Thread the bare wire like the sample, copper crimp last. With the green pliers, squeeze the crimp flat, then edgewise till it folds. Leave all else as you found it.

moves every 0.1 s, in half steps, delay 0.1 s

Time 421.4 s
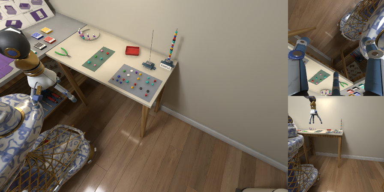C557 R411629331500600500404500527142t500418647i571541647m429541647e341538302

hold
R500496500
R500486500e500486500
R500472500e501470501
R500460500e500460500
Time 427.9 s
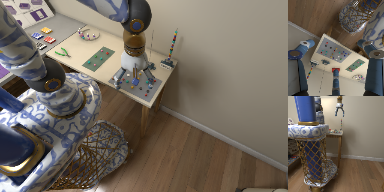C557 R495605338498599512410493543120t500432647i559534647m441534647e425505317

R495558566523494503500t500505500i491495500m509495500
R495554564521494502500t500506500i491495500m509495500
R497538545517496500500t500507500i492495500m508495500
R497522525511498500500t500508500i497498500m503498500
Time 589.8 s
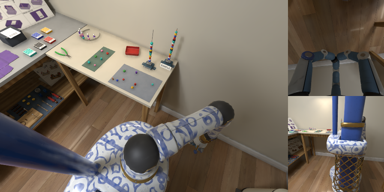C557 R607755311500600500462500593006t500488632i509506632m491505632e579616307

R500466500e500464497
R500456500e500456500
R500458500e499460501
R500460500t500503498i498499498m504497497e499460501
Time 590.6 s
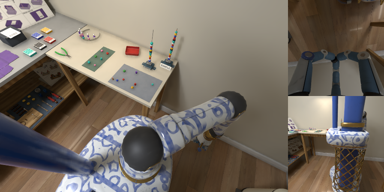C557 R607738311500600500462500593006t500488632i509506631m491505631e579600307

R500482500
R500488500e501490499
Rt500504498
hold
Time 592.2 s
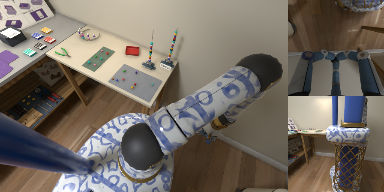C557 R600695314501600500450500587006t500489632i509505631m491505632e571556308

R483400511499492501500
R483400511500492500500
R483400508500490500500
R482400510500490503500
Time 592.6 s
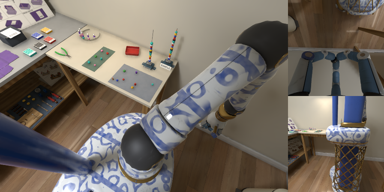C557 R596676316501600500445500584005t500489632i509505631m491505631e562542308

R483398511500490503500
R484400510499490501500i498500500m504495496
R484408510499492501500e435446488
R486418508499492501500
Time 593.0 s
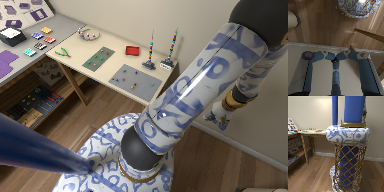C557 R592654318501600500439500579006t500489632i509505631m491505632e548527304

R490436507
R493456504499496501500
R497480503
hold
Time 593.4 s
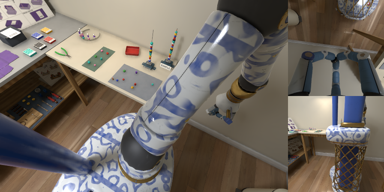C557 R590642319501600500436501577006t500489632i509505632m491505632e538519301

hold
hold
R500498500
B500504500
B501510500
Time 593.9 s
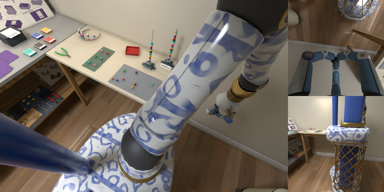C557 R590642319500600500436501577006t500489632i509505632m491505632e538519301

B502518500
R499500501 B503526500
B503532500
B504538500
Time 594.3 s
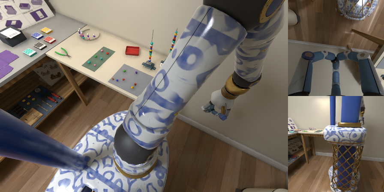C557 R583642325500600500436500577006t500489632i509505632m491505632e529519307

B504544499
Ri499498499 B505549499
B505552500
B505555500
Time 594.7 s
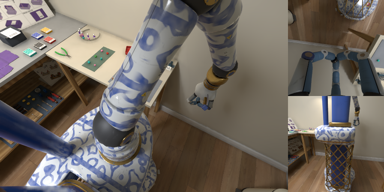C557 R566642335500600500436500577006t500489632i509505632m491505632e511519319

B505556500
B506557499
B506557499
B506556500
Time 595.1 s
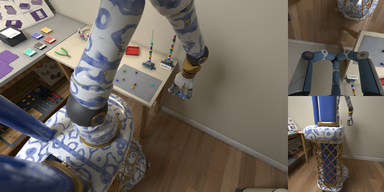C557 R548642347500600500436501577006t500489632i509505632m491505631e496519329

B505554500
B505551500
B505546499
B504541499
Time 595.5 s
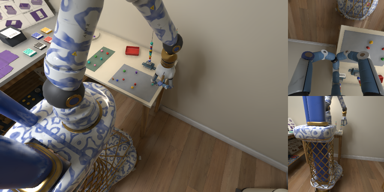C557 R528642361501600500436501577006t500489632i509505632m491505631e476519342

B503536500
B503529500
B502522500
B501515500
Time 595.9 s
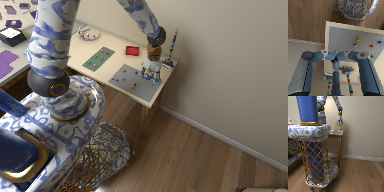C557 R513642370501600500436501577006t500489632i509505632m491505631e461519352

B501508500
hold
hold
hold
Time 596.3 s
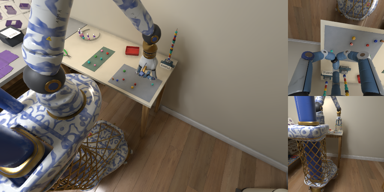C557 R511642372501600500436501577006t500489632i509505632m491505631e459519354

hold
hold
R500502500
R496516501
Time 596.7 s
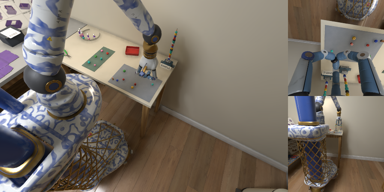C557 R511642372500600500436501577006t500489632i509505632m491505631e459519354

R494536503
R491556506
R487570507
R487576507
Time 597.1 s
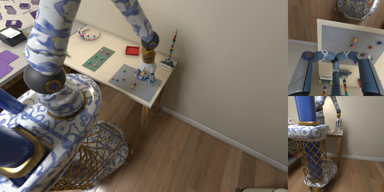C557 R509653373500600499436501577006t500489632i509505632m491505631e465524358

R487576507
R489574506
R493568504
R497550503
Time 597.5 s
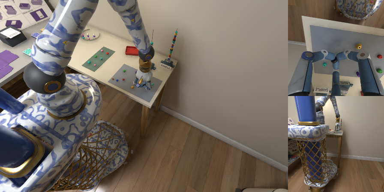C557 R507668374500600499436500577006t500489632i509505632m491505631e472531362

R497532500
R499514499
R500504500
hold
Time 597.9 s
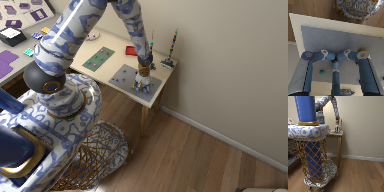C557 R507674375500600500437500577006t500489632i509505632m491505631e476537364

hold
R500498500i498500499m502496497
R500496500t500501499i499500500m501499499
Rt500499500i501500500m499500500
Rt500498500i502500500m499501500
Rt500498500i502501500m498501500
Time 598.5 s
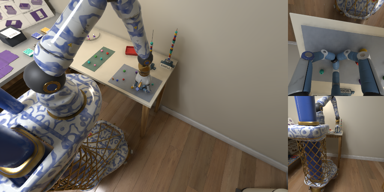C557 R507674375500600500436500577007t500488632i510505632m490506632e476536363

Rt500497500i503502500m498501500
Rt500494500i506503500m495503500
Rt500489501i510506501m490506501
Rt500490501i510506501m490506501
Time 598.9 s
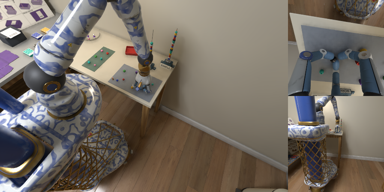C557 R507674375500600500436500577016t500483632i514507632m486507632e476536364

hold
Rt500497500
hold
hold
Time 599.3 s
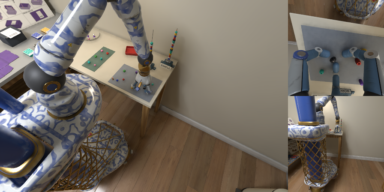C557 R507674375500600500436500577035t500474633i522512633m478513633e476536364

hold
R500496500
R499490499
R497492494
R497496491
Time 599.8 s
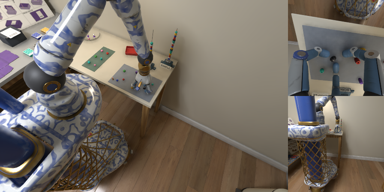C557 R506672374500600500437500577036t500474633i523512633m478513633e475535363

R497498491
R499498490
R500498489
R503500489
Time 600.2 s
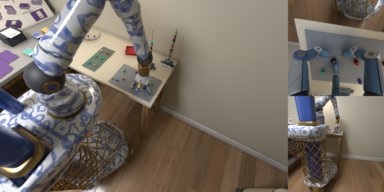C557 R506672372500600500436500577036t500474633i523512633m478513633e476535362

R504500490
R503498492
R504486496
R508476503
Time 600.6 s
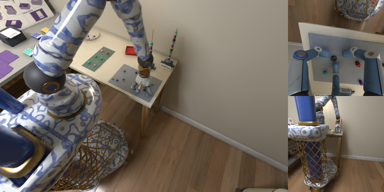C557 R507671370500600500436500577036t500474633i523512633m478513633e476534360

R514476511
R518482513e489498511
R514490509
hold
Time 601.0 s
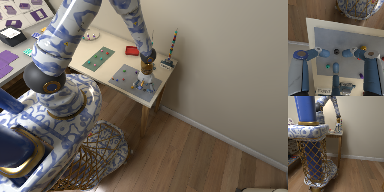C557 R510667372500600500436500577036t500474633i523512633m478513633e474532361

hold
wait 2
R496510501t500506500i495498500m505498500
R493520501
R497526500m505497500
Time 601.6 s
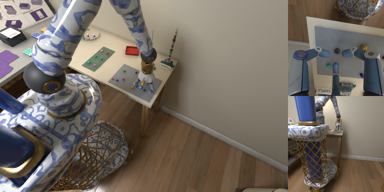C557 R510668373500600500436500577034t500475633i522512633m478512633e474533361

R499526499t500503500i496498500m504498500
R500520500t500501499i496497498m504497498
R500516500t500499500i498499500m501499500
R500508500t500501499i497498498m503498498
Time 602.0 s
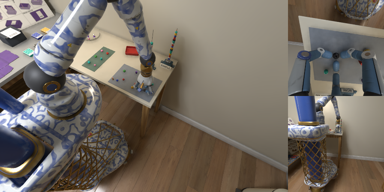C557 R509674373500600500436500577021t500481632i516509632m484509632e477537363

R500502500t500506497i492496495m508495495
Rt500507496i491495494m510494494
Rt500500501i502501502m498501502
Rt500498503i505502504m495503504
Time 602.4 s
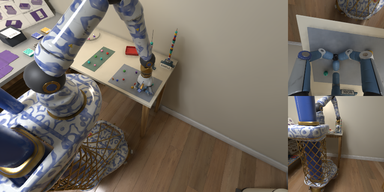C557 R509674373500600500437500577013t500483630i512507629m488507630e478537363

Ri506503504m494503504
Ri503502502m496502502
Rt500496501i504503501m495503501
Ri504502501
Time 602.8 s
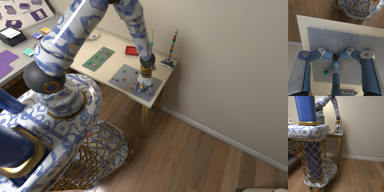C557 R509674373500600500437500577020t500482633i516509632m485509632e478537363

R500494500i504502501m496503501
R500482500t500497501i503502501m497502501
R500472500t500500499i500501500m500499500
R500470500t500501499i499499499m501499499
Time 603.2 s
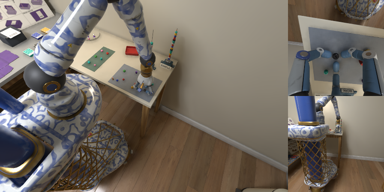C557 R509672373500600500437500577028t500478633i519511633m481511633e476536362

R500476500m502499499
Rt500501500i499499500
hold
Ri499500500
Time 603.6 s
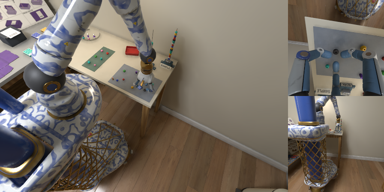C557 R509668373500600500436500577026t500479632i518510632m482510632e474532361

hold
hold
R500508500
R503518500t500504498i495497497m505497497
R503524500t500502500i498499500m502499500
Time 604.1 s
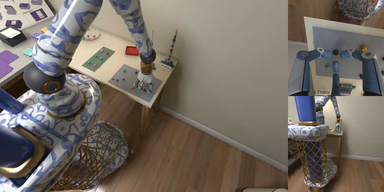C557 R510670373500600500436500577024t500480632i517510632m483510632e475534362

R500524500t500503499i496497498m504497498
R500520500t500507497i491495495m509495495
R500514500t500500501i501500501m499500501
R500508500
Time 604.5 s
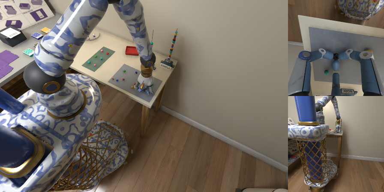C557 R510674373500600500437500577013t500485631i512507630m488507630e477537362

Rt500497502i504503503m496502503
Rt500497501i503502502
hold
Rt500502501i499500501m501500501
Rt500505501i497498501m503498501
Rm504498501
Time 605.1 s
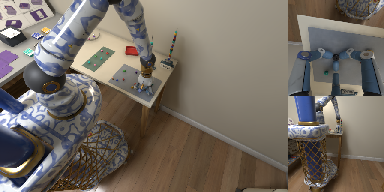C557 R510674373501600500437500577019t500482632i515508632m485508632e478537362

R500502500t500504500i496498500m504498500
Rt500500499i499499499m501499499
Rt500501498i498499498m502499498
hold
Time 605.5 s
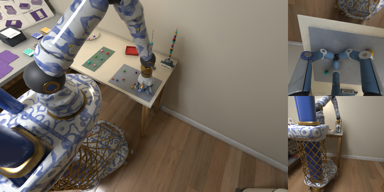C557 R510674373500600500437500577014t500486633i513508633m487508633e478537362

Rt500501499
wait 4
R499500499
R499496499
R500480500
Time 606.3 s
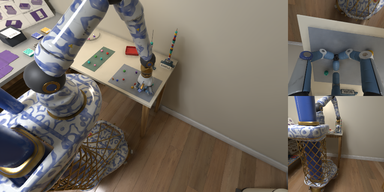C557 R510674373500600500437500577014t500485632i513507632m487508632e478537362

R500460503
R504438513
R508424526
R512418541e449464508
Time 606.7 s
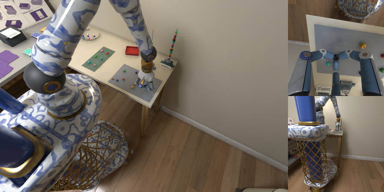C557 R510664374501600500436500577014t500485632i513507632m487508632e473532361

R515418555e452474511
R516420562e460480508
R518420561e469484505
R518420558e474488505
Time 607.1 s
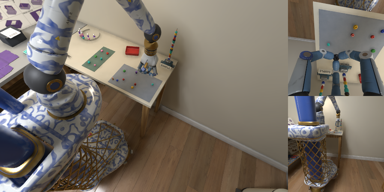C557 R513646386501600500437501577014t500485632i513507632m487508632e463525362

R518420558
R516420560
R516422560501498501500
R518422561
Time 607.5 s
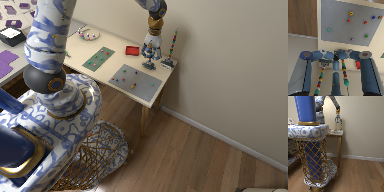C557 R517626401500600500436500577014t500485632i513507632m487508632e457523363

R515422561
R514422562
R509426564
R502434562
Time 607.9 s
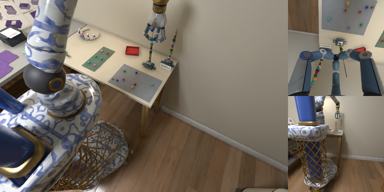C557 R520610413500600500436500577014t500485632i513507632m487508632e457524365

R495444558
R487466547
R486484534
R490496515500498500500
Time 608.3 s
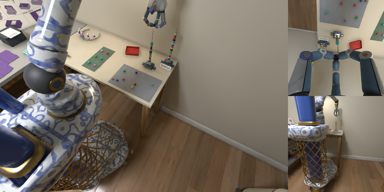C557 R518600424500600500436500577014t500485632i513507632m487508632e458528370

R496500504
hold
hold
Rt500501500m501498499
hold
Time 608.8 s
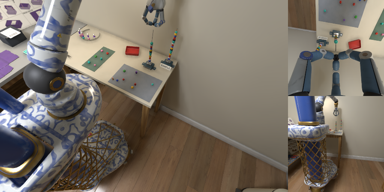C557 R517600425500600500435500576014t500485632i513507632m487508632e458528370

hold
R500510500
R501522499
R501528499
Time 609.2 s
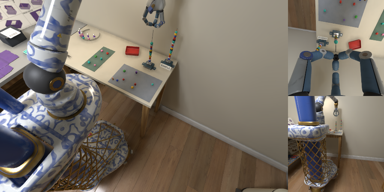C557 R517602425500600500435500576013t500486632i512507631m487506632e458528371

R500528500m502500500
R499526499t500502500i500500501m501501501
R500516500t500504500i497498501m503499501
Rm503499501
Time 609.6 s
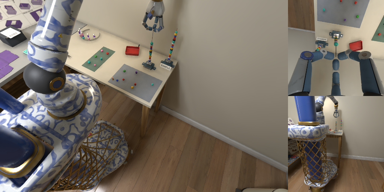C557 R517608425500600500435500576009t500488632i511507632m489506632e458529371

Rt500504501i496498501m504498501
Rt500504500i496498500m504498500
Rt500504500i496498500m504498500
R500496500t500496500i503501500m497501500
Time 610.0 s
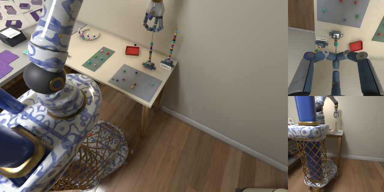C557 R517608425500600500435500576001t500492633i507504633m493504633e458529371

R497480500t500490501i508505500m492505500
R493464501t500489501i509505500
R473466507500502500500t500493500m494504500
R455482517
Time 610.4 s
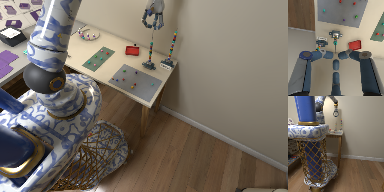C557 R515602426500600500436500577019t500482634i515509633m486509633e456527370

R443514528500502500500
R443546539500504500500
R446568548500506500500
R451578551500506500500
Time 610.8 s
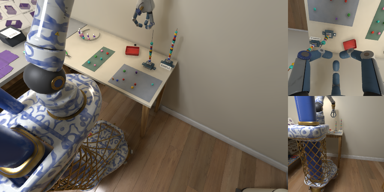C557 R502610434500600500438500579021t500481633i516509633m484509633e451527374

R454580551501508501500
R456582552501508501500
R457584553500506500500
R459584552500504500500
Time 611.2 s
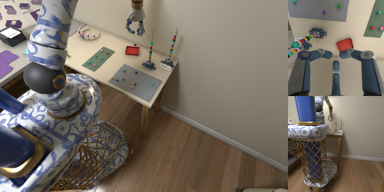C557 R492629445500600499442500582021t500481633i516509633m484509633e449536383

R460582551501504499500
R459582549503506500500e483552545
R460578548503506500500
R464570544501504499500
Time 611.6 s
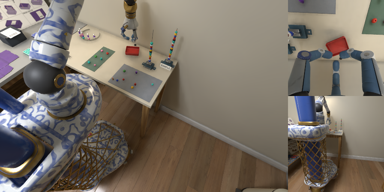C557 R483647456500600500446500584021t500481633i516509633m484509633e447548393

R474552534500504500500
R483534522
R490518510
hold
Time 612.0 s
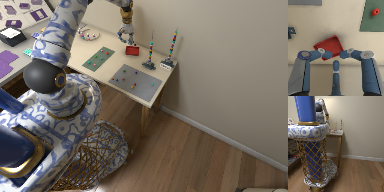C557 R479655461500600499447501585021t500481633i516509633m484509633e446555397

hold
hold
Rt500506503i494497501m505497501
Rt500506506m491505505
Rt500511499m489506505
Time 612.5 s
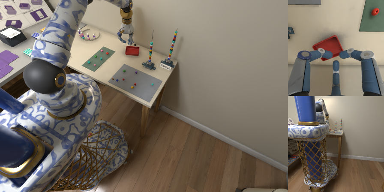C557 R478655461500600500447500585017t500484635i514508634m486508634e445555397

Rt500514495i494497501m489506505
Rt500515493i494496500m488507504
Rt500514494i494496499m488507503
Rt500513493i493495497m488507503
